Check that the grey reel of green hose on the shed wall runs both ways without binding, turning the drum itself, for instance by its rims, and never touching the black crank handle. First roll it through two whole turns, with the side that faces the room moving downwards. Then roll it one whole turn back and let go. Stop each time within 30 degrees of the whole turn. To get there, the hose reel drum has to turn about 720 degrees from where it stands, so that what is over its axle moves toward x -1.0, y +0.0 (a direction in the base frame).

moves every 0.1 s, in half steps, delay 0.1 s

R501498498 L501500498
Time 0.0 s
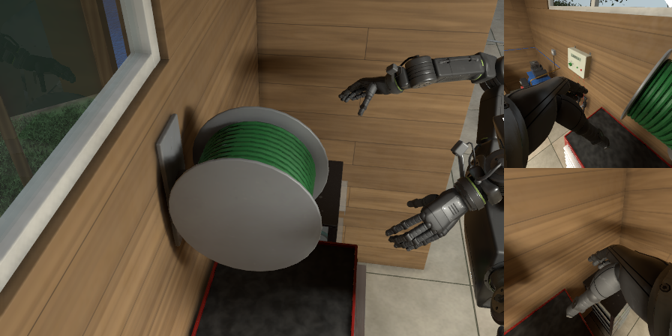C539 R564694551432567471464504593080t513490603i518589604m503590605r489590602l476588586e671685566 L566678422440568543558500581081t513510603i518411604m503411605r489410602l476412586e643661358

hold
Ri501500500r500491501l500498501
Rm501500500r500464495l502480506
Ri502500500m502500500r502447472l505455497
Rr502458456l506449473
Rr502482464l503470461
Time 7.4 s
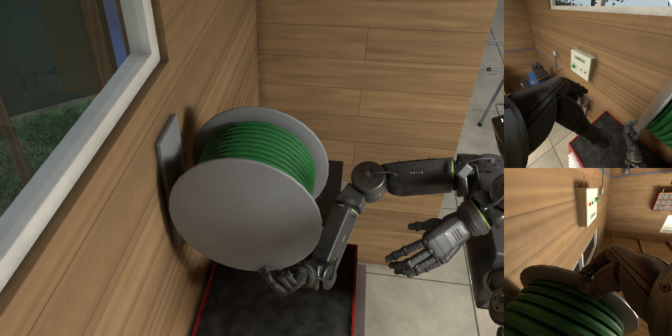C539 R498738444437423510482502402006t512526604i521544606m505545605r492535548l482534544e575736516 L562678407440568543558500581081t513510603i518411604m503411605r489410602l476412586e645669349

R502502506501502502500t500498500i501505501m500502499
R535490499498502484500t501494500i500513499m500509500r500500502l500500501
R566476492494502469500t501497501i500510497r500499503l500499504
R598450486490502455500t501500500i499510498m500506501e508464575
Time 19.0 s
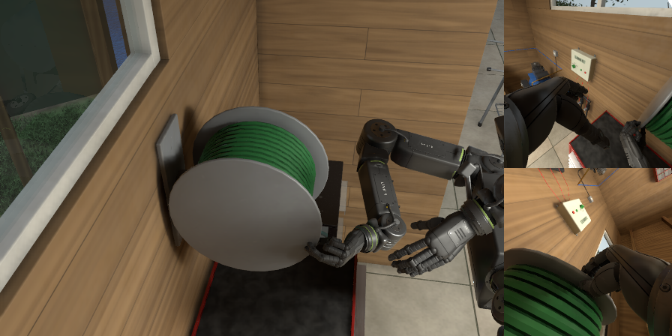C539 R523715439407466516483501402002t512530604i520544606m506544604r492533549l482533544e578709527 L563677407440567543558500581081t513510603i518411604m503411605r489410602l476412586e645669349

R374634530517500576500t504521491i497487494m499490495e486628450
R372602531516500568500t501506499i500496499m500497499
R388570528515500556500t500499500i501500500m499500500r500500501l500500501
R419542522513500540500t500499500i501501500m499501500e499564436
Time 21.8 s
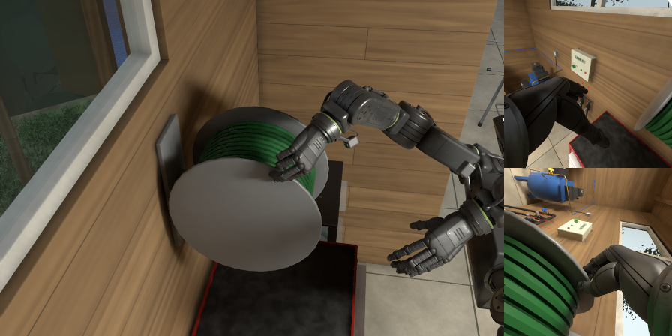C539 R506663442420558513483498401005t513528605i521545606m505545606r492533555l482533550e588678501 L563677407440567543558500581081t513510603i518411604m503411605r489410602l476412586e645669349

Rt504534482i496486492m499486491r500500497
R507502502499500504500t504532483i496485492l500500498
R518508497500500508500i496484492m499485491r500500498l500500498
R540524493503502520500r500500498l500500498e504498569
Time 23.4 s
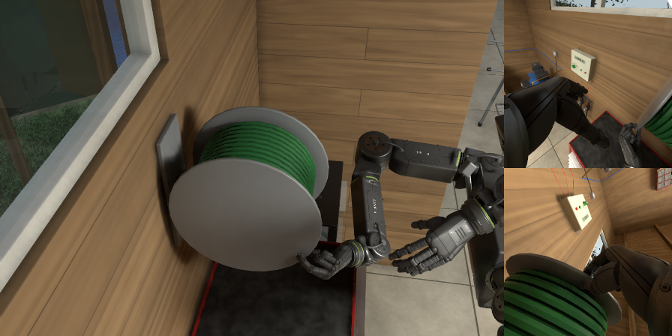C539 R518725440414451515482500402002t511531604i517546605m507546604r491535547l482535543e576718526 L564677407440567543558500581081t513510603i518411604m503411605r489410602l476412586e645669349

R373586528517500564500
R401552523513500546500e498568430
R434528518510500530500e499552442
R466516511507500517500e503536464
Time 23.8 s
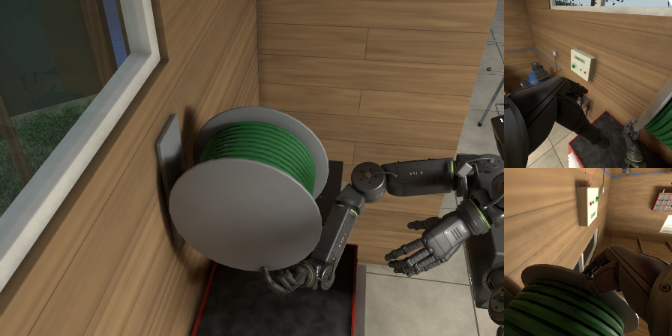C539 R497737444437423510482502402002t511531604i517546605m507546604r492535547l482535543e575736515 L562678408440568543558500581081t513510603i518411604m503411605r489410602l476412586e645669349

Rt507532483m497485491r500501500
hold
R497506503500502500500
hold
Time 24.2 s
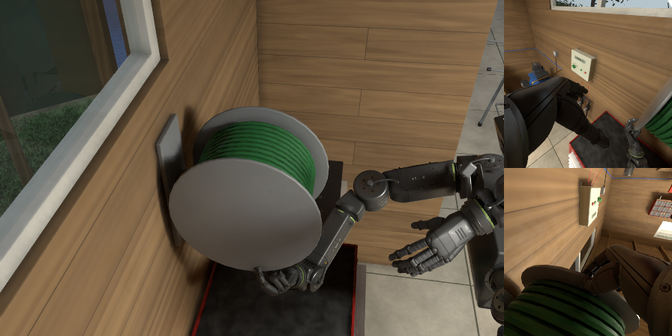C539 R495738445442419508482503402002t511531604i517546605m506546604r492536547l482535543e575740511 L564677407440567543558500581081t513510603i518411604m503411605r489410602l476412586e645669348

hold
hold
hold
R515502500498502494500
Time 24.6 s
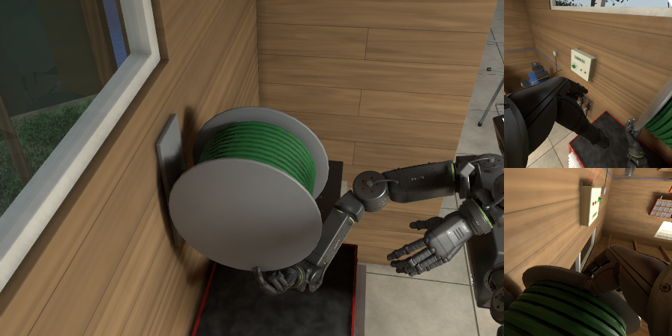C539 R494738445442419508482503402002t511531604i517546605m506546604r492536547l482535543e575740511 L563677407440568543558500581081t513510603i518411604m503411605r489410602l476412586e645669348

R531498498496502486500
R558488493495502474500
R586472487491500461500e507474571
R615440481487500445500e511458580
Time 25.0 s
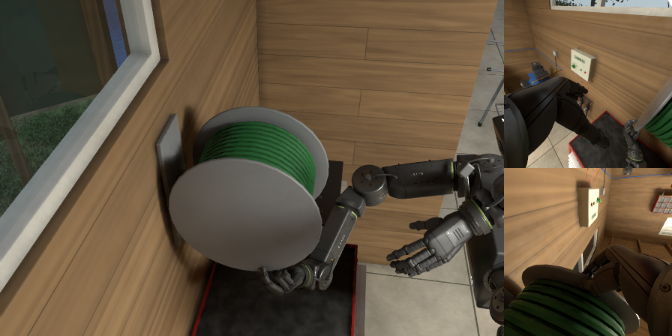C539 R499737444435425510481503402002t511531604i517546605m506546604r492536547l482535543e575739516 L563677407440568543558500581081t513510603i518411604m503411605r489410602l476412586e645669348

R634406476484500434500e508432566
R634370476484500428500e505406548
R619344480486498425500e505372526
R586324487487498423500t507532483m498484491e512342507
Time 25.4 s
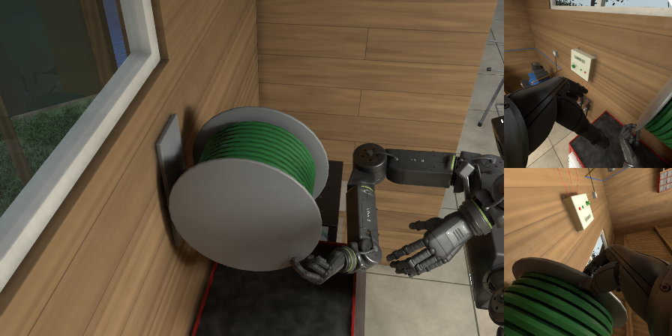C539 R519723440411457516482500402002t512531604i517545605m506546604r492536547l482535542e577729527 L563677407440567543558500581081t513510603i518411604m503411605r489410602l476412586e645670349

R550316493487498423500e524332496
R513312501485500421500
R479310508483500422500m499485492
R444316515481500422500
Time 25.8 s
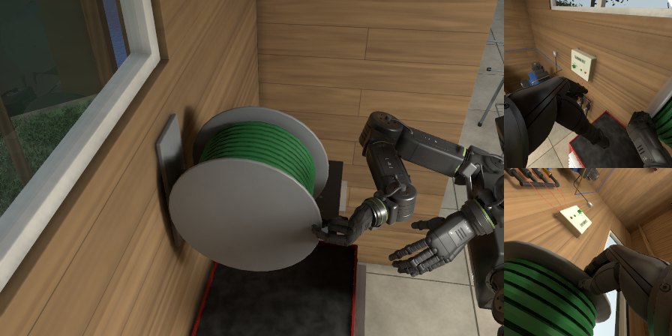C539 R527695438402502518482501402002t513531604i517546605m504546605r492536547l482535542e580703527 L564677407440567543558500581081t513510603i518411604m503411605r489410602l476412586e645669349

R416328521481498424500t504525489i500487494m499489494
R403360524482498432500t501509498i500496499m498496498
R405396524483498445500t499499500i499500500m500500499
R426434518487498460500t500499500i499501500m501501500e513460397
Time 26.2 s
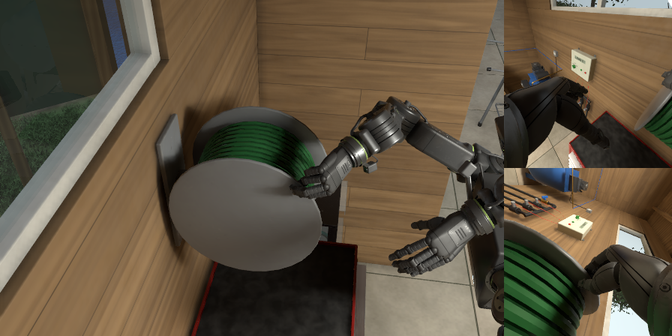C539 R514669441412545516482500402004t513530605i517546605m503547605r492536547l482535542e585685517 L563677407440567543558500581081t513510603i518411604m503411605r489410602l476412586e645669349

R452462513491498475500t500499499i500502499m501501499e516470421
R486482508496500493500t500499500i500502500m500502500e508486469
R515500502500500506500t500495499i500506500m500506500r500499501l500500501e498504517
R545520496504500522500t500494499i501506500m500507500r500498503e493516564
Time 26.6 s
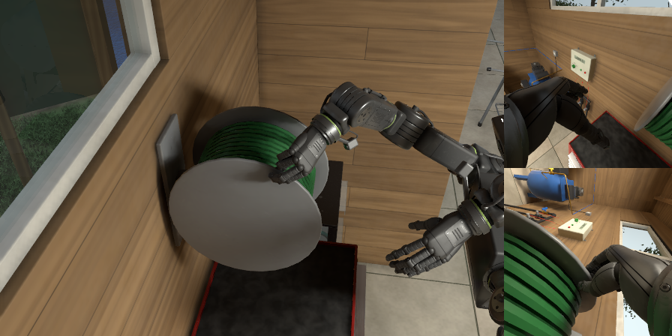C539 R506663442419557513482498402008t513527605i516549605m504549605r492536547l482535543e587679503 L563677407440568543558500581081t513510603i518411604m503411605r489410602l476412586e645669349

R564544493507500533500t500496499i502505500r500499505l500499503e494520593
R582578488508500545500t500499500i503503500m501503500l501498505
R591608486511500555500i502501501r500500502
R587634485513498563500r500500502l500500503
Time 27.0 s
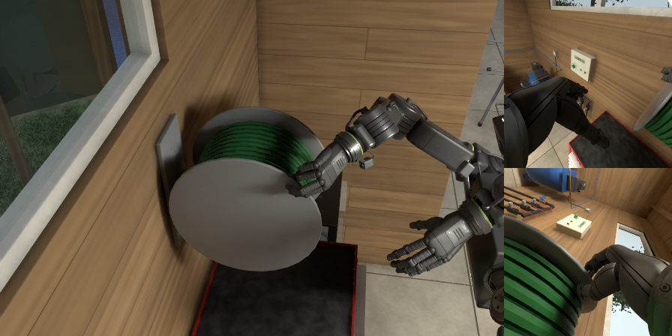C539 R516671441409538516482499402019t512523604i519555605m505555605r492534552l482533547e586682516 L563677408440568543558500581081t513510603i518411604m503411605r489410602l476412586e645669349

R575650486514498567500i501500500l500500501
R549658489514498567500r500500502l500500501
R525662493514498567500r500500502
R496662501512498567500l500500501
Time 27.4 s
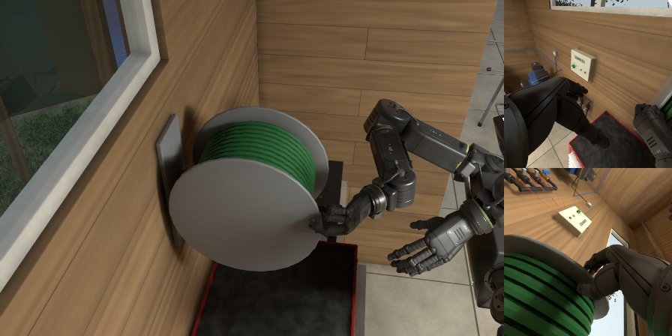C539 R526695439402500518482501402019t513523604i520555605m505555605r492534554l482533549e583693527 L563677407440568543558500581081t513510603i518411604m503411605r489410602l476412586e645669348

R477656506512498567500t500502500i500498500m500498500e468644503
R465632509512498561500t500504500i500496500m500495500e480622495
R461606510512498551500t500504500i500496500l501500501e488598495
R467572509510498537500t500504500i500496500m500495500e494566491
